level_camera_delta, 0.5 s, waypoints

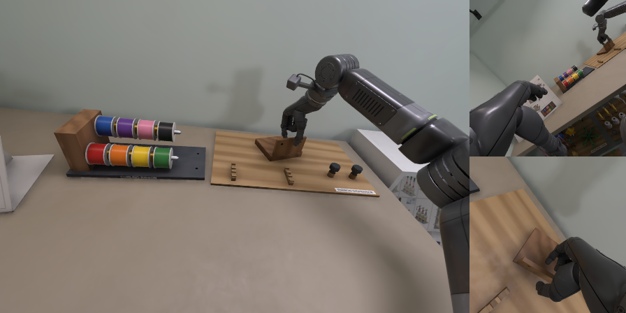R 212 294 526, 9 97 -23, -34 24 91, 23, tips 15 20 124, 16 72 125, 6 43 75, -10 40 66, -21 39 60. L -323 107 -180, 2 87 50, -3 50 -87, 96, tips 15 12 123, 21 -106 124, 4 -106 125, -13 -107 122, -28 -104 102. Base. Head -24 20. Camera 1174, 7 59 81, 99 -13 0

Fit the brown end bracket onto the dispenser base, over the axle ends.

R501500499499497500488t500508500i500490500m500500500r500500500l500500500 L500500500 B500500500
